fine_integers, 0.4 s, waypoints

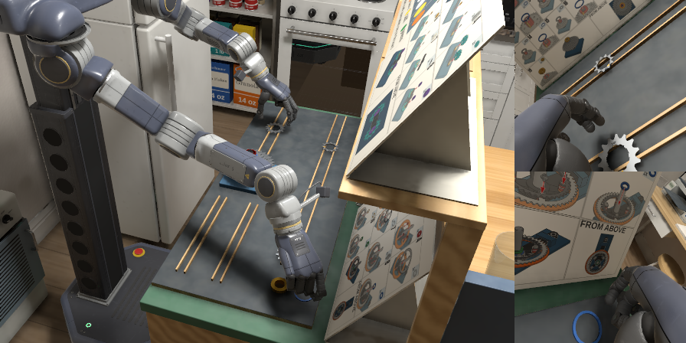R 672 -341 34, 0 0 -100, 71 -70 0, 31, tips 16 15 108, 16 79 108, 6 44 74, -10 40 66, -21 39 60. L 433 263 56, 1 -1 -100, -100 -1 -1, 76, tips 15 -1 124, 24 -92 125, 6 -92 125, -9 -40 66, -21 -39 59. Base. Camera 780 -1077 899, -23 76 -61, 95 30 3
67233,-34120,3421,28980,12099,43,3094,1561,1517,10751,1595,7870,10755,613,4351,7426,-987,4003,6593,-2133,3899,5957,43342,26302,5616,-22246,22127,-235,7603,1523,-113,12438,2372,-9209,12522,613,-9223,12505,-948,-4035,6588,-2125,-3919,5949,0,0,0

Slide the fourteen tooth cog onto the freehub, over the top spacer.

67207,-34127,3437,28980,12101,45,3101,1556,1512,10756,1589,7882,10759,616,4363,7348,-991,3995,6594,-2072,3935,5961,43454,26112,4249,-22084,22145,-130,7295,1523,-407,12437,2373,-8912,12522,613,-8925,12505,-949,-4036,6595,-2092,-3946,5931,14,0,1
